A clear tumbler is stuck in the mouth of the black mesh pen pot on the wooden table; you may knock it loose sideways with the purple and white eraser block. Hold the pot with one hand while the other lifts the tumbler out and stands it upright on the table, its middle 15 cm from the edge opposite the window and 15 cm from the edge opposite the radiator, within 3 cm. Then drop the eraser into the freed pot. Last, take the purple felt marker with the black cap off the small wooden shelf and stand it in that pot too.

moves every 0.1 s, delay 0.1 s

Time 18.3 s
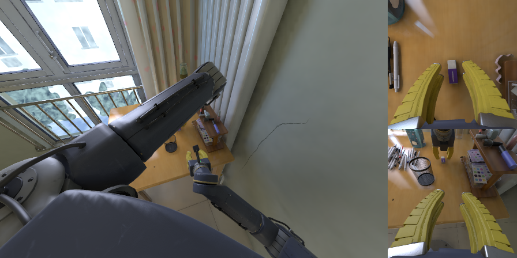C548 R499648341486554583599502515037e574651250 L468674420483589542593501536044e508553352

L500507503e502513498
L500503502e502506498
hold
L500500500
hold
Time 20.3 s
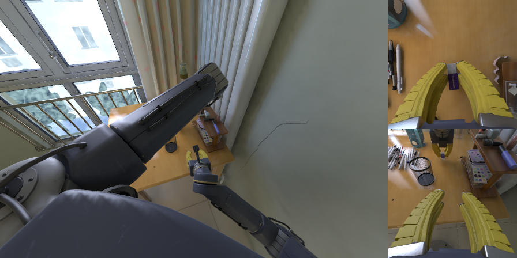C548 R499648341486554583599502515037e574651250 L467669420485589543594499534020e511551350

L488473476504510495500
L487475473506511494500
L486479469509511495500
L487480467512511496500e508508494
L489481464514512499500
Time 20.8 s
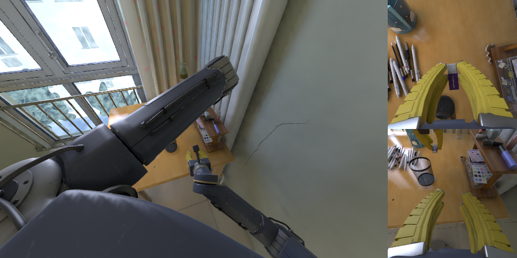C548 R499648341486554583599502516037e574651250 L461654406502584554598488516020e518547345

L491481463515511501500
L494481463516510503500
L497482463516509504500
L501485464516508506500
L504488467514507508500
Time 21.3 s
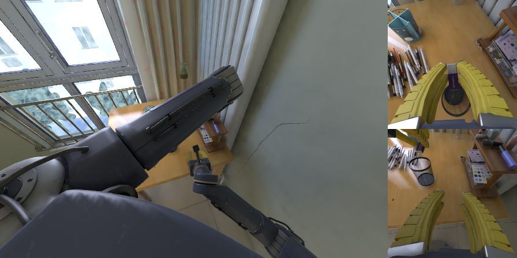C548 R499648341486554583599502516037e574651250 L458644390510569571599489497020e521551342

L506497475510505507500
L505505485507503504500
L503510493
L501510497
hold
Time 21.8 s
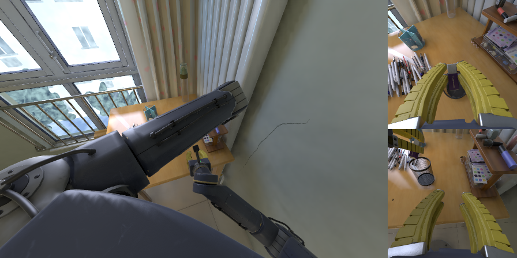C548 R499648341486554583599502515037e574651250 L459643379510557581599500488020e525561337

L500503500
hold
hold
L500502500
L500504500
L500507499
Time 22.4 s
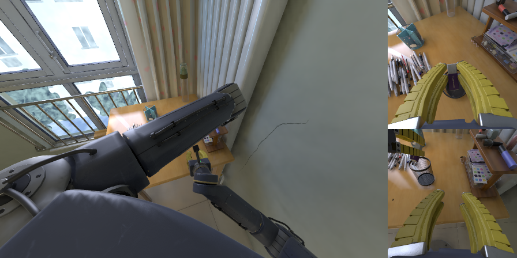C548 R499648341486554583599502515037e574651250 L459645379510558581599500488020e525563337

L500510499
L500512499
L500512500
L500509500
L500506499500500500516
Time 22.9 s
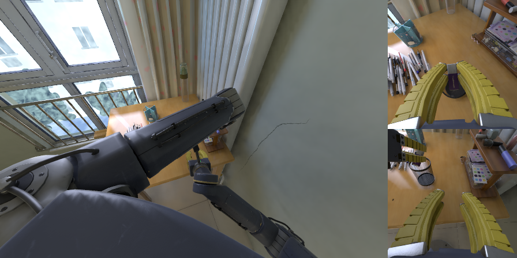C548 R499648341486554583599502515037e574651250 L460650378510557581599500488020e524567337

hold
hold
hold
hold
hold
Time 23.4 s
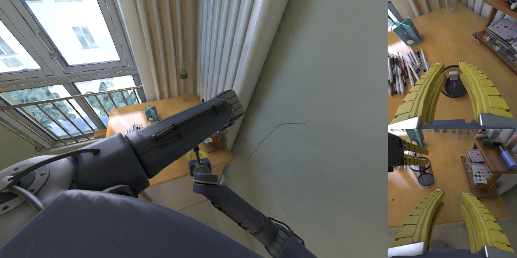C548 R499648341486554583599502515037e574651250 L459651378510557581599500488036e524568337

hold
hold
hold
hold
L499495500
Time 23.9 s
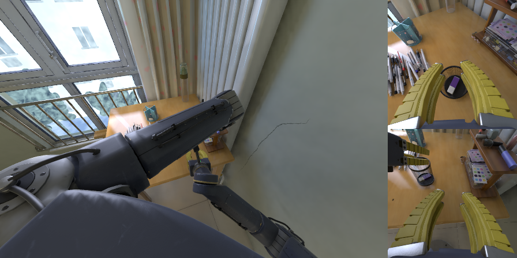C548 R499648341486554583599502515037e574651250 L459651378510557581599500488037e524568337

R500500500500500500497 L497490499
L490483500
R502498502499500500500 L482479503500499500500
R506493506496501499500 L470480510
R512487512493502498500 L460485515500498500500
